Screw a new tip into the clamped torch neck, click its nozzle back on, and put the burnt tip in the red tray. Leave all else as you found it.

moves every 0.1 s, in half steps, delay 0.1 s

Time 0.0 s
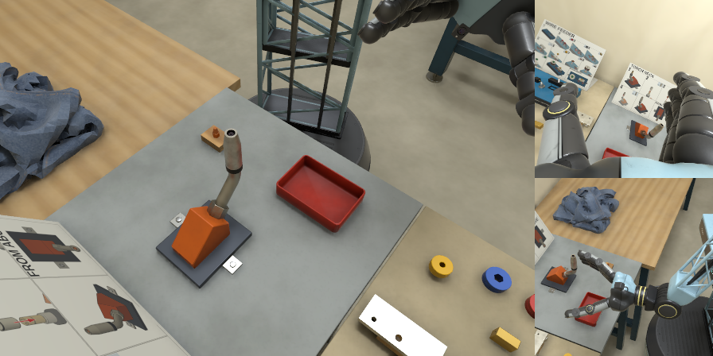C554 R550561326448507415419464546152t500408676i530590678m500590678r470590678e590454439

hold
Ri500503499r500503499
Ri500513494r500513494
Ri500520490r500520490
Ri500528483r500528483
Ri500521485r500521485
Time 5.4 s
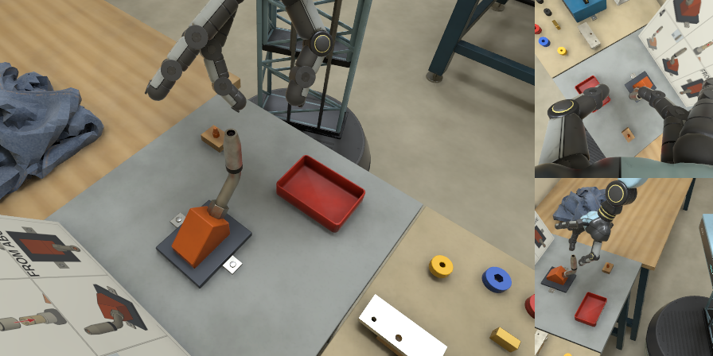C554 R500579336505582443403490477049t500463676i530624657m500535678r470624657e493433449

R488508503498494496500
R482510504495492496500
R481510505492492497500
R478508506492492497500e420528519
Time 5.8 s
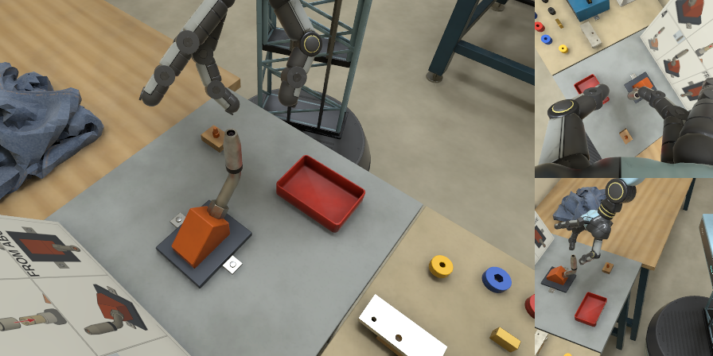C554 R498581337510581442404492473049t500463676i530624657m500535678r470624657e482436451

R479508504494492495500e425528518
R482508504494492495500e424532520
R479510504492492494500e423534522
R481508505492492494500e425536523
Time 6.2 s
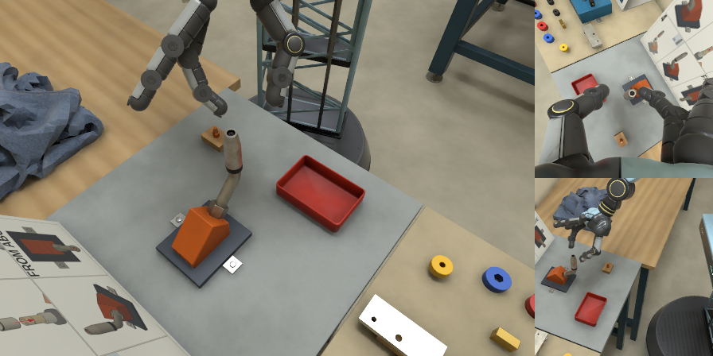C554 R493582337515577439406493468049t500463676i530624657m500535678r470624657e467441455

R478510506491490496500e411546530
R470514507488490496500e398560538
R475512506491492496500
hold
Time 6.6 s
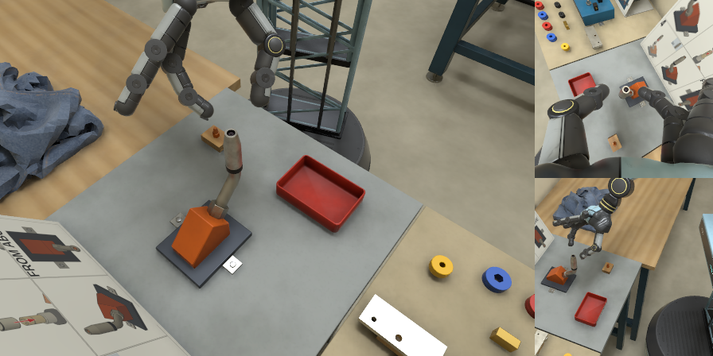C554 R488584339521573435408493462049t500463676i530624657m500535678r470624657e451449460

R500500500
R502500501498500499500
hold
hold
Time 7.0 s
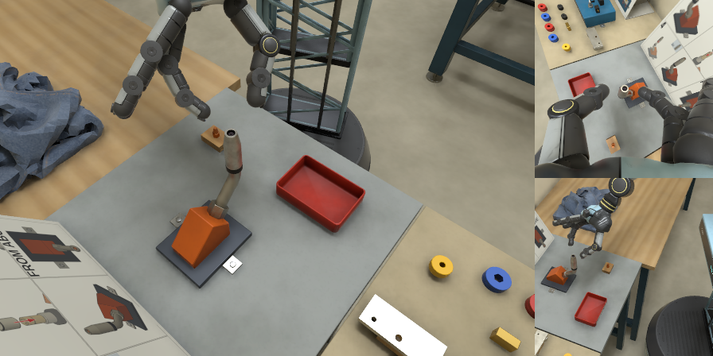C554 R488584339523572434408493461049t500463676i530624657m500535678r470624657e446453463

hold
hold
R500510497t500503500m500497500
R500520493t500506500m500494500
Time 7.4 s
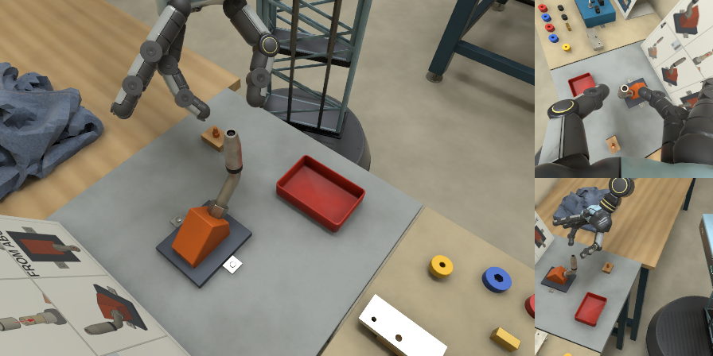C554 R488584339523571434408493461049t500463676i530624657m500535678r470624657e445454463

R503534487
R503542487t500506500m500494500
R504546488t500506500m500494500
R502544491t500505500m500494500
